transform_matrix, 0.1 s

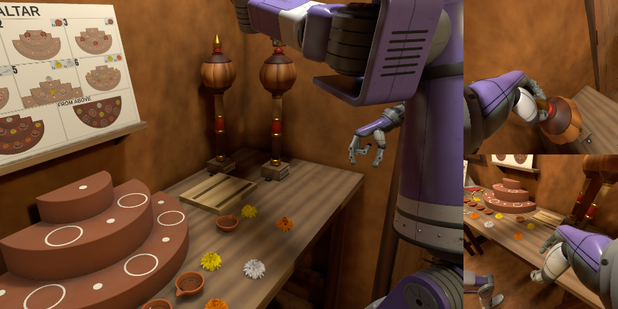R 286 -94 166, -30 29 -91, 69 72 0, 28, tips 15 17 124, 15 77 126, 6 43 75, -10 40 66. L 618 19 487, 0 0 -100, -37 93 0, 20, tips 15 -30 124, 24 -66 125, 5 -65 125, -10 -43 56. Base. Camera -428 598 562, 87 -34 -37, -37 -93 -2
right matrix: -0.655 0.692 -0.304 0.286 0.628 0.722 0.292 -0.094 0.421 0.000 -0.907 0.166; gripper: 0.028; thumb: 0.015 0.017 0.124; index: 0.015 0.077 0.126; middle: 0.006 0.043 0.075; ring: -0.010 0.040 0.066
left matrix: -0.931 -0.365 0.001 0.618 -0.365 0.931 -0.003 0.019 0.000 -0.003 -1.000 0.487; gripper: 0.020; thumb: 0.015 -0.030 0.124; index: 0.024 -0.066 0.125; middle: 0.005 -0.065 0.125; ring: -0.010 -0.043 0.056
base: 0.000 0.000 0.000

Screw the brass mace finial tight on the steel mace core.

right ring: -0.010 0.040 0.067
left matrix: -0.810 -0.587 0.002 0.617 -0.587 0.810 -0.002 0.019 0.000 -0.003 -1.000 0.488; gripper: 0.008; thumb: 0.016 -0.029 0.124; index: 0.024 -0.067 0.125; middle: 0.005 -0.066 0.125
